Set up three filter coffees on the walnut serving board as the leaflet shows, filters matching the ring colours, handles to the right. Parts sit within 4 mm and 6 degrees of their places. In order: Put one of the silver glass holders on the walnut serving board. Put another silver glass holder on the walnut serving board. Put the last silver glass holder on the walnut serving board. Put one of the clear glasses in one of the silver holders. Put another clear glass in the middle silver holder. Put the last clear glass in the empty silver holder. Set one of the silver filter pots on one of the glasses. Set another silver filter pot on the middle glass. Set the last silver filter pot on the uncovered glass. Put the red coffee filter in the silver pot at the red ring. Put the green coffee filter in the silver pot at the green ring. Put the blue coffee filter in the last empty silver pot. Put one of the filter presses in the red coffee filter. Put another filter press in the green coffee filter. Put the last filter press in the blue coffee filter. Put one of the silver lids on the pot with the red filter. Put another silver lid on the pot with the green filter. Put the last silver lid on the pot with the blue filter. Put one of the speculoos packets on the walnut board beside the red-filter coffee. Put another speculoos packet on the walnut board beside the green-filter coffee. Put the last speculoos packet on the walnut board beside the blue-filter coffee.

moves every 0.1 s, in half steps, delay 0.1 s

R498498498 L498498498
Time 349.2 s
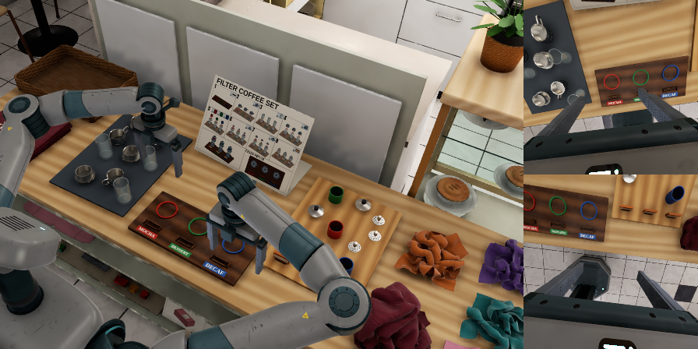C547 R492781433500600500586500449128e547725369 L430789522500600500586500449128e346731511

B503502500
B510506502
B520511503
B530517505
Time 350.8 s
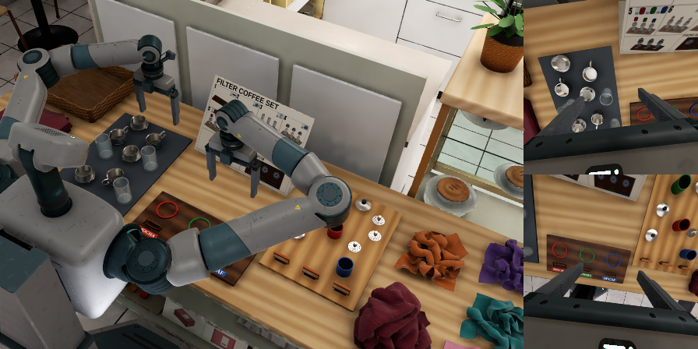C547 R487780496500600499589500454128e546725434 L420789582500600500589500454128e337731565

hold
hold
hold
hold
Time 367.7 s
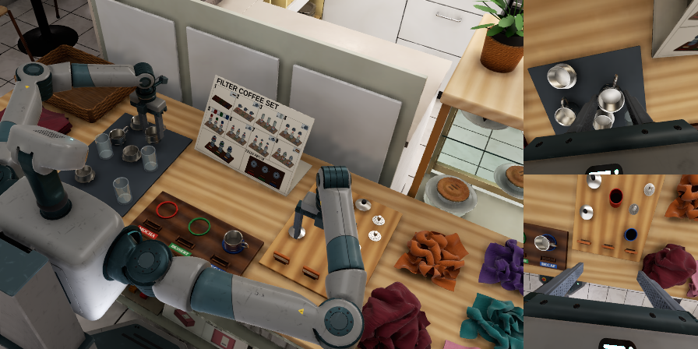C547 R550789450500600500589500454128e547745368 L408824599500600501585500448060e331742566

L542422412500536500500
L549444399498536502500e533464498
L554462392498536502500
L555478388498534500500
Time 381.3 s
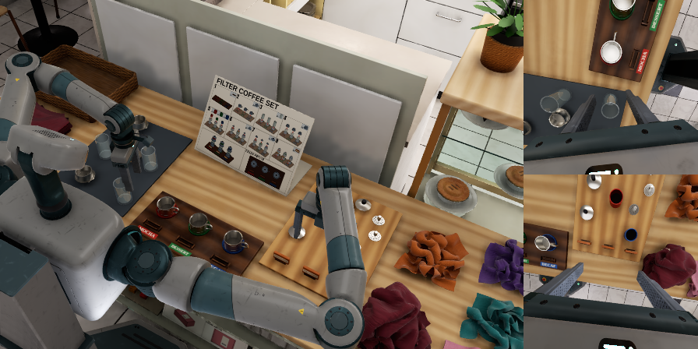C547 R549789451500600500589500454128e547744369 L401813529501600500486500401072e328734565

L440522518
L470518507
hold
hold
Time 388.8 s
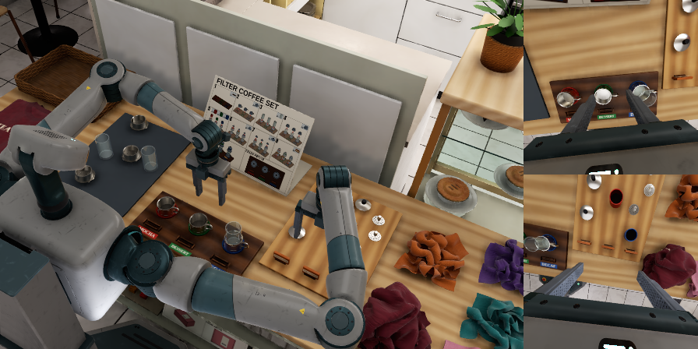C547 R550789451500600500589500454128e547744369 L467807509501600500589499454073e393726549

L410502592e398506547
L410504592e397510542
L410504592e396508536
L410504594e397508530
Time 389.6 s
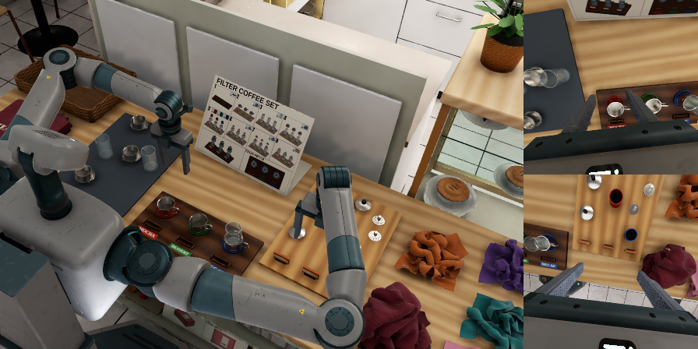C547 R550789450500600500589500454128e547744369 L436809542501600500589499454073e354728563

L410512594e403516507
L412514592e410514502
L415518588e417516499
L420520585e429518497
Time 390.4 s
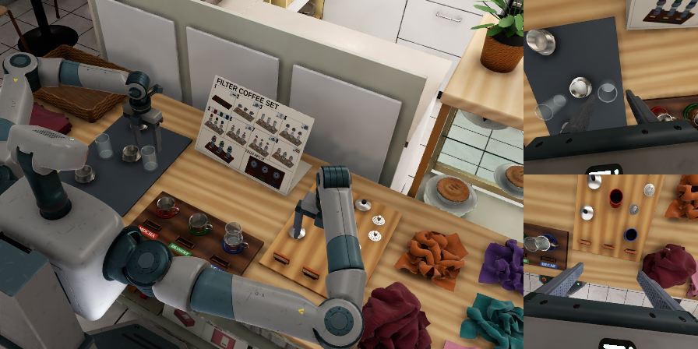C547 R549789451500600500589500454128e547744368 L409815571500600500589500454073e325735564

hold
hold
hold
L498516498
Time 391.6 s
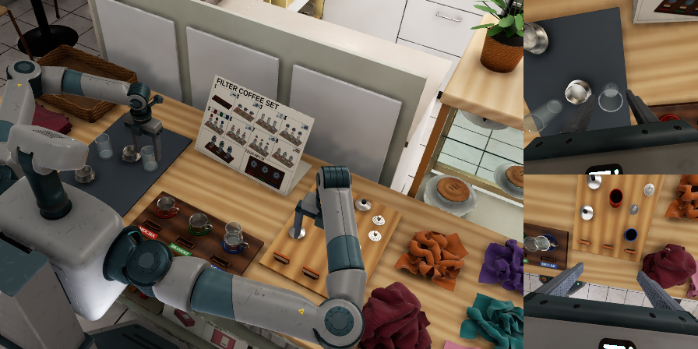C547 R550789450500600500589500454128e547744369 L408827572500600500589500454073e325741565

L498498500500500500476
hold
hold
hold
L501492496
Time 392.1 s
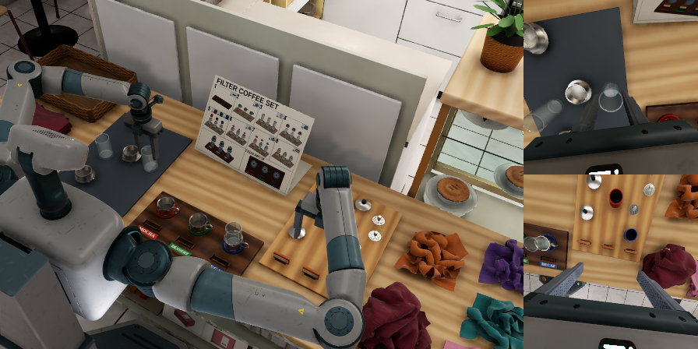C547 R550789450500600500589500454128e547744369 L408827572500600500589500454052e325741565

L503478492
L517462473
L539452444e540468501
L558450417e559468502
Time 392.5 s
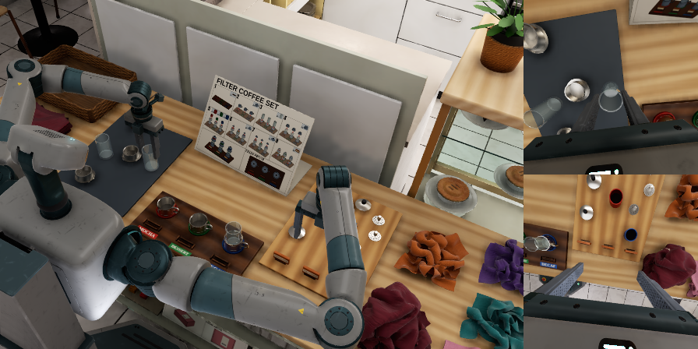C547 R550789451500600500589500454128e547744369 L410823569500600500589500454052e326739565

L568454403e575468501
L572460395e586472499
L574464393e590472496
L574466393e597472491
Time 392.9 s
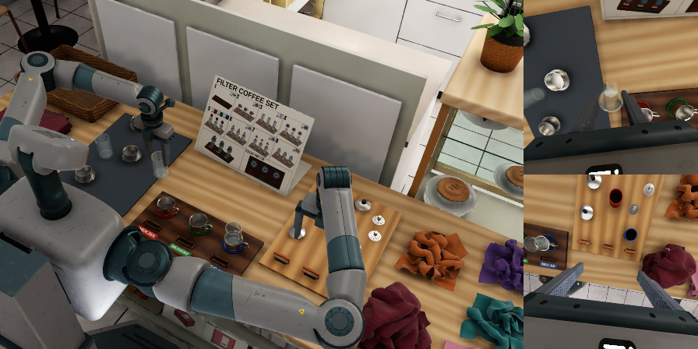C547 R550789450500600500589500454128e547744369 L423815552500600501589501454052e338733565

L574470391
L576472392
L577476390
L577478390
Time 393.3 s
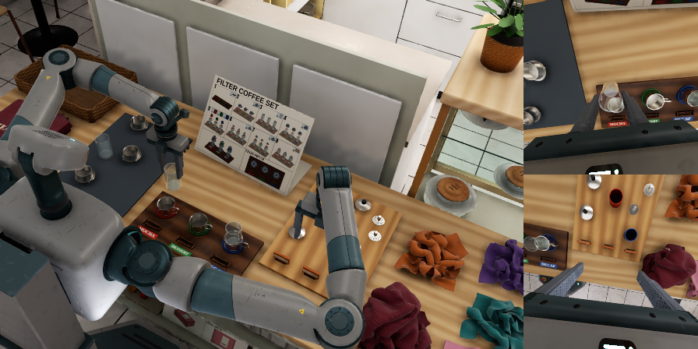C547 R550789450500600500589500454128e547744369 L437810533500600501589501454052e356729563

L576484392e612486465
L576490394e613492459
L574500395e610494455
L561512411
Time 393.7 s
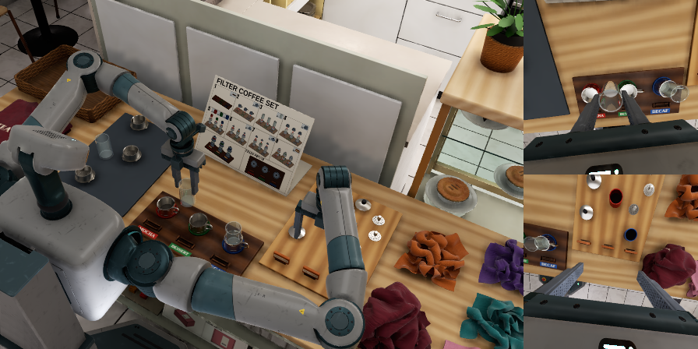C547 R550789450500600500589500454128e547744369 L451808514499600501589501454052e377726557

L542522436
L521522465
hold
L499502496
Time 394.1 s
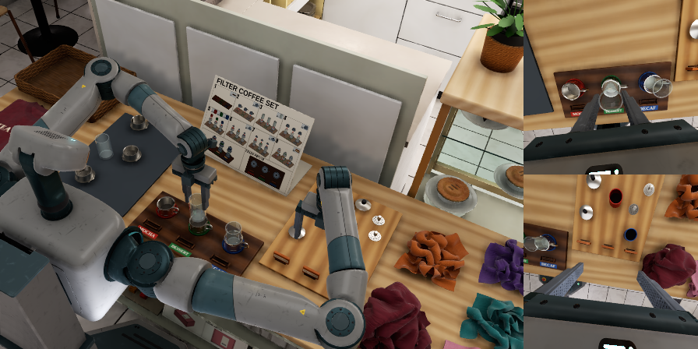C547 R550789450500600500589500454128e547744369 L459811503500600500589501454052e390727551

hold
hold
hold
L498506500
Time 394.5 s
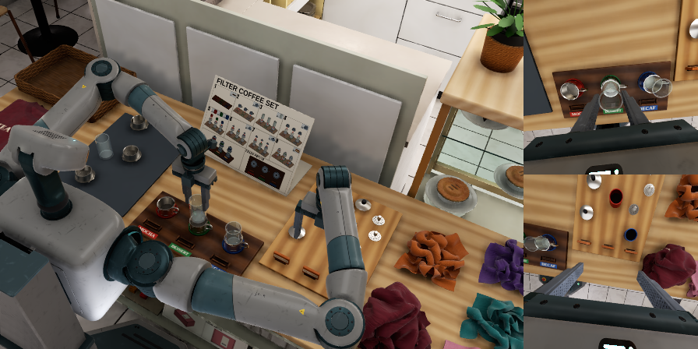C547 R550789450500600500589500454128e547744369 L459812503500600500589500454052e391727551

L498514500
L498520500
L498520500
L498524500
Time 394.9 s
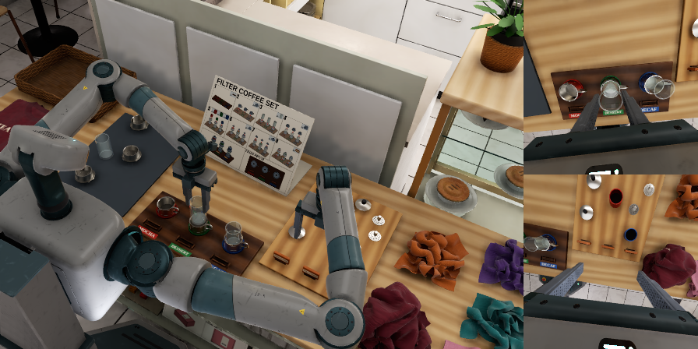C547 R550789450500600500589500454128e547744369 L459814503500600500589500454052e391729551

L498532498
L498536500
L498536500
L496528499
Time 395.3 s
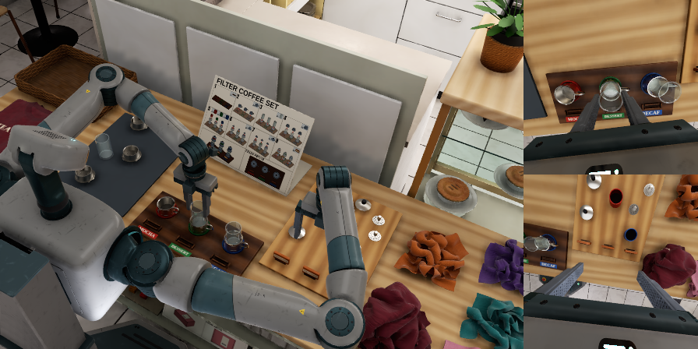C547 R550789450500600500589500454128e547744369 L459820503500600500589500454052e392733551

L496518497
L498510498
L498504498500500500515
L498502500
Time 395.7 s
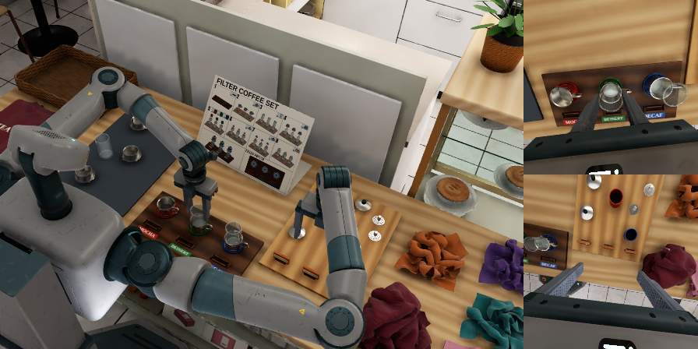C547 R550789450500600500589500454128e547744369 L459824503500600500589500454052e392736552

hold
hold
L496496499
L496482499
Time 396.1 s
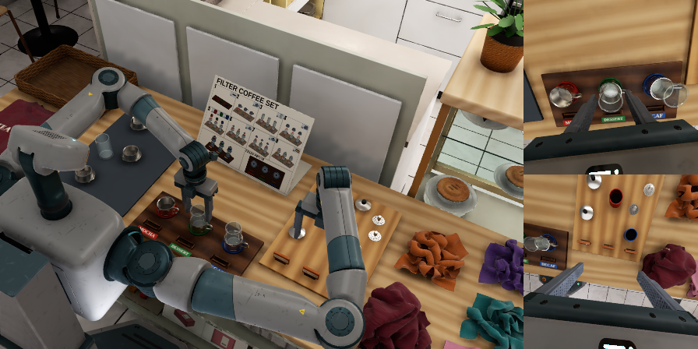C547 R550789450500600500589500454128e547744369 L459824503500600500589500454067e392736551

L496460499
L496430501
L488408508e480442500
L462420530e448450517
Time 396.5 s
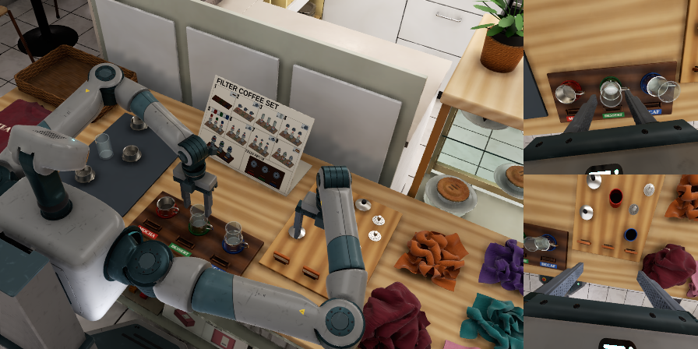C547 R550789451500600500589500454128e547744369 L459816503500600500589500454067e391732552

L433448555e419468532
L411476575e397490542
L404488582498500500505e385496542
L404494582
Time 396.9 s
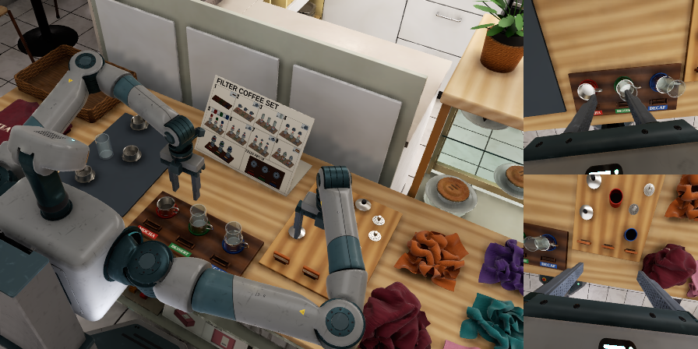C547 R550789451500600500589500454128e547744369 L447808513500600500589500454070e378725556

L404496580
L405498578
L404498580
L404500580
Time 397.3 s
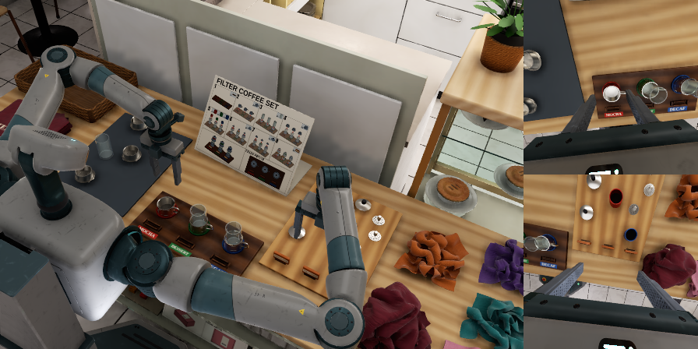C547 R550789450500600500589500454128e547744369 L431807528501600500589499454072e356726563

L402502582e385508506
L402504582
L404504582
L404504580
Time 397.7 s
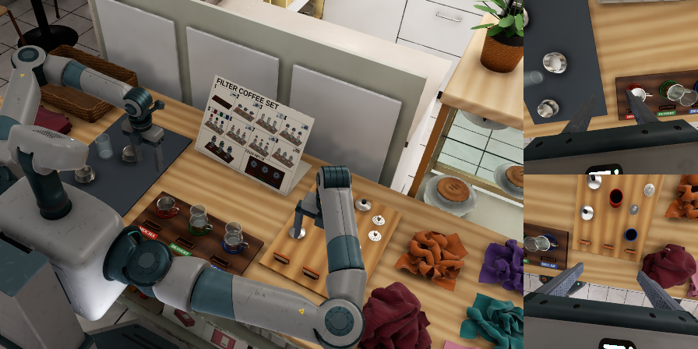C547 R550789451500600500589500454128e547744369 L414808543501600499589499454072e334728564

L404506580
L404506580
L404508580e409512477
L404508582
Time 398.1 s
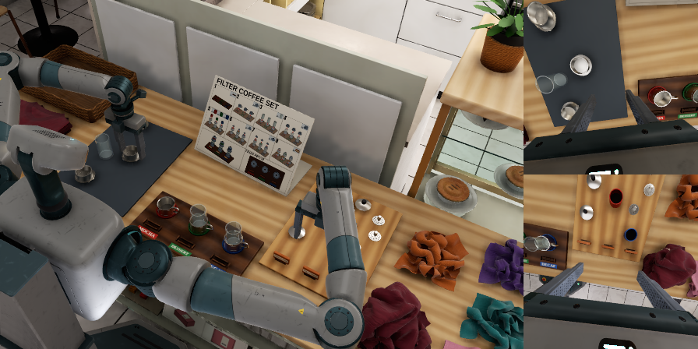C547 R550789450500600500589500454128e547744369 L397809558501600499589499454072e314732562

L404510582
L404510580
L404514580
L407518579e441516475
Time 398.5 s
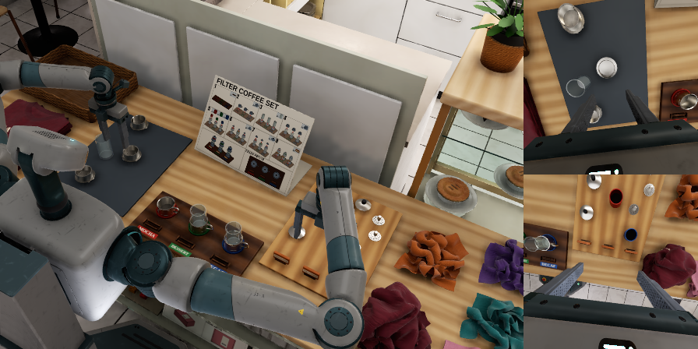C547 R550789451500600500589500454128e547744369 L380811572501600499589499454072e298735557

L411520575
L431522559
L452522540
L476514520
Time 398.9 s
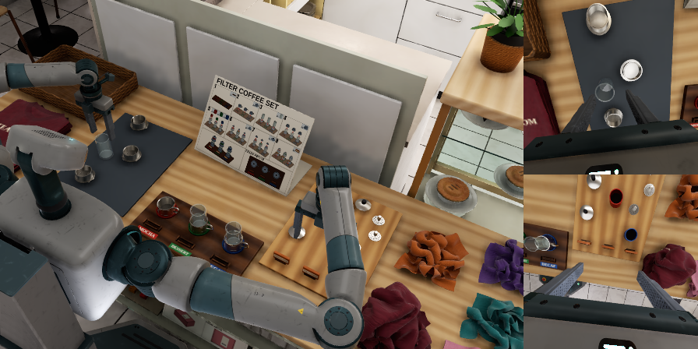C547 R549789451500600500589500454128e547744369 L366815585501600499589499454072e288738553

hold
hold
L498498498502500500500
hold
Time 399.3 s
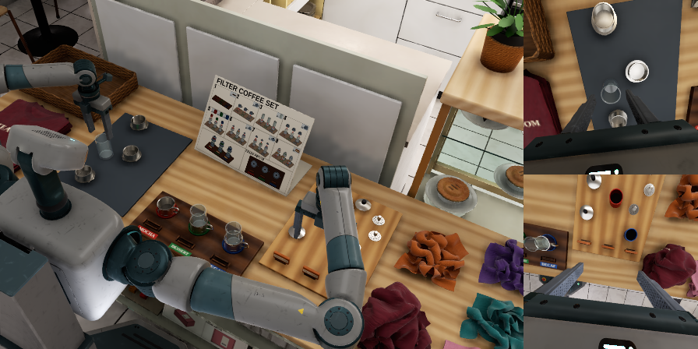C547 R550789451500600500589500454128e547744369 L364816587500600500589500454072e287739552

hold
L498518498
L498536498
L498550498
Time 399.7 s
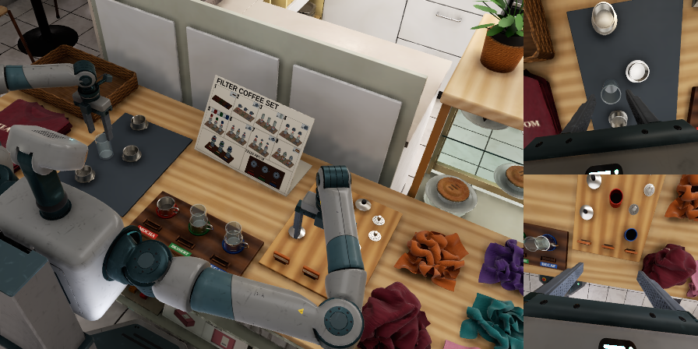C547 R549789451500600500589500454128e547744369 L364818587500600500589500454072e286739552

L498548500
L498536500
L498520498
L498508498
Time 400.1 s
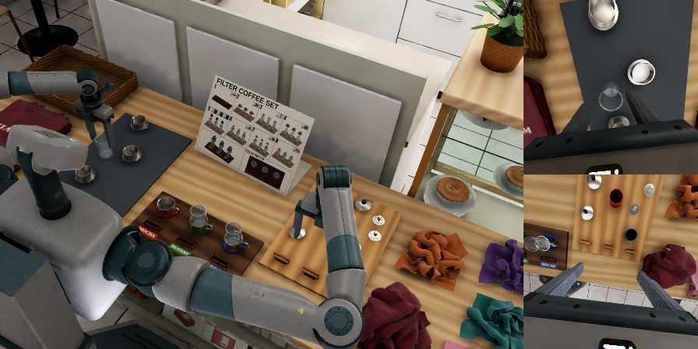C547 R549789451500600500589500454128e547744369 L364826587500600500589500454072e287743553

hold
hold
L498498500500500500477
hold
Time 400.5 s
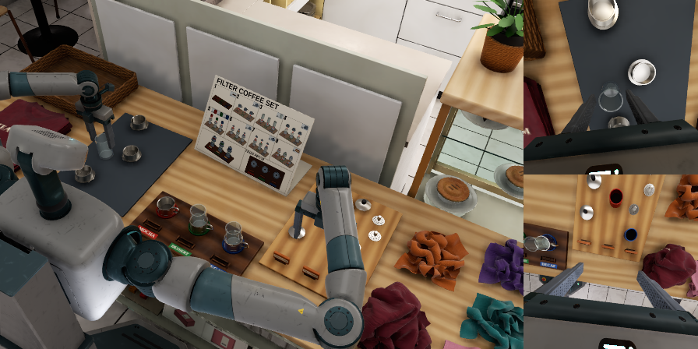C547 R549789451500600500589500454128e547744369 L364827587500600500589500454072e287743553

hold
hold
L500496498
L501482496500500500496
L506464491e504478501
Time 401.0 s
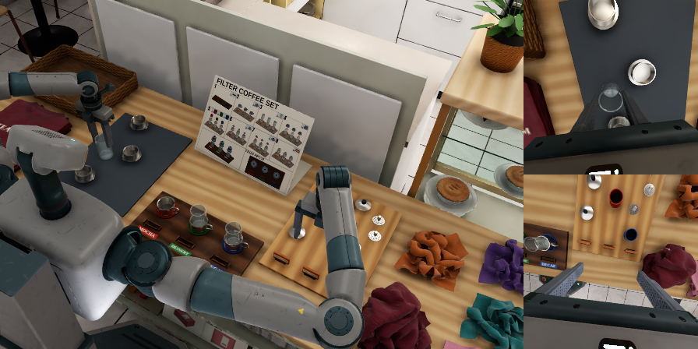C547 R549789451500600500589500454128e547744369 L364827587500600500589500454052e287743553

L526446470
L550436448
L570440425
L582452415
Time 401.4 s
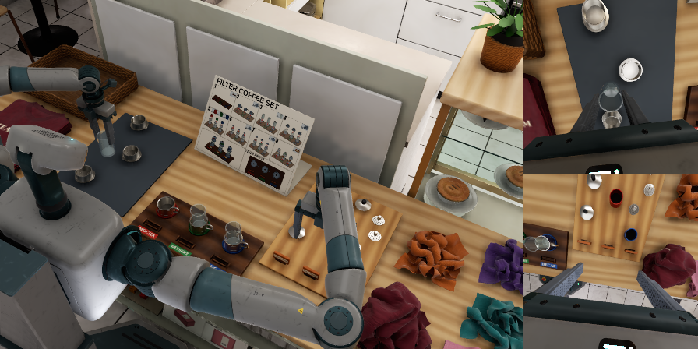C547 R549789451500600500589500454128e547744369 L370817581500600500589500454052e289739553

L585464410
L588470408e574472528
L588476408e583470527
L588480406
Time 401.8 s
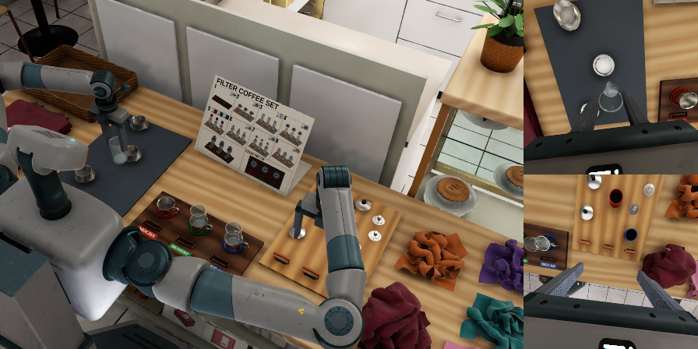C547 R550789451500600500589500454128e547744369 L385811565500600501589501454052e299735558

L590482406
L590486406
L590488406
L588492406e615482515
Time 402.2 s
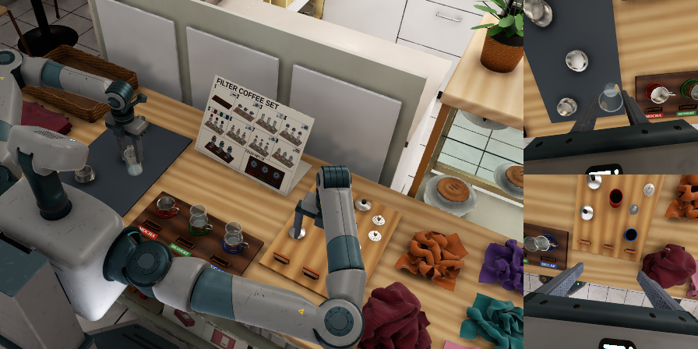C547 R550789451500600500589500454128e547744369 L402808549499600500589501454052e317730562

L588496406e620482509
L588498406e623486504
L588504408e624494498
L583510413e619500493
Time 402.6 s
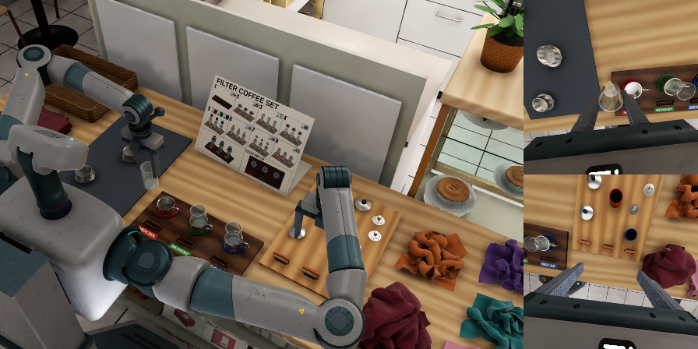C547 R550789450500600500589500454128e547744369 L418808532499600500589501454052e338727564

L563516434
L541518454
L518512477
hold
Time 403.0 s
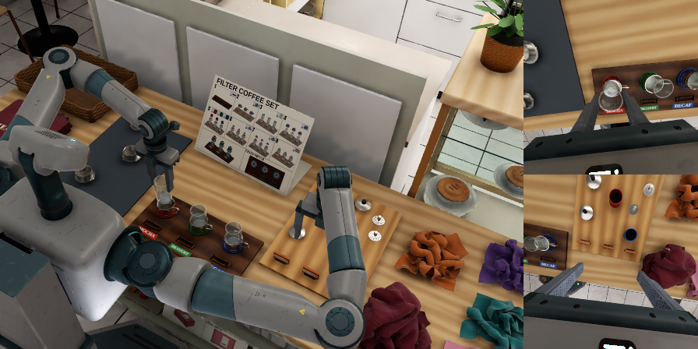C547 R550789450500600500589500454128e547744369 L429811521499600500589501454052e357727563

hold
hold
hold
L498506498
L496514497
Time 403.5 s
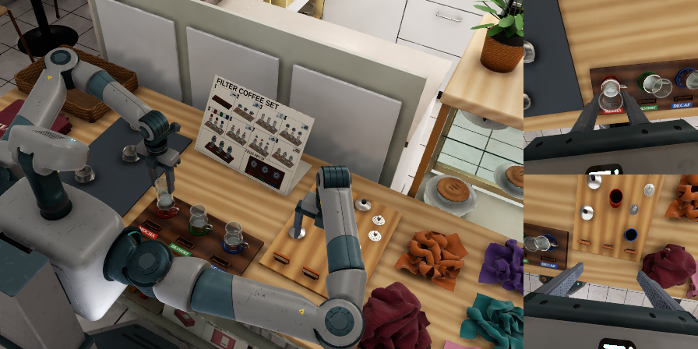C547 R550789451500600500589500454128e547744369 L430812520500600500589500454052e358728563

L496520499
L498520500
L498524500
L498530500
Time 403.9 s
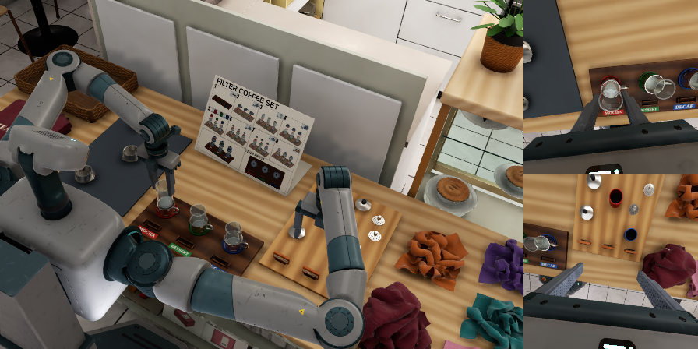C547 R550789450500600500589500454128e547744369 L430815520500600500589500454052e358730563

L498536500
L498536500
L498530500
L496520497
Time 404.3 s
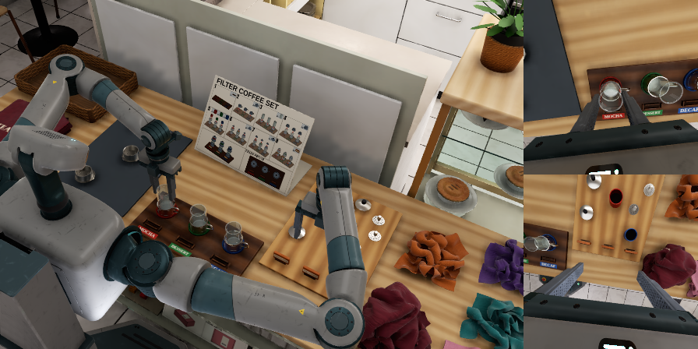C547 R550789451500600500589500454128e547744369 L430821520500600500589500454052e359735564

hold
L498504498500500498514
hold
hold
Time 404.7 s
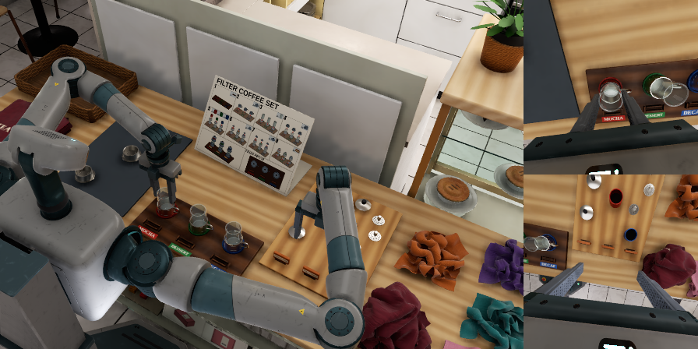C547 R550789450500600500589500454128e547744369 L430824520500600500589500454060e360737564

hold
L496496499
L496482499
L496462501
L493432505e487452496
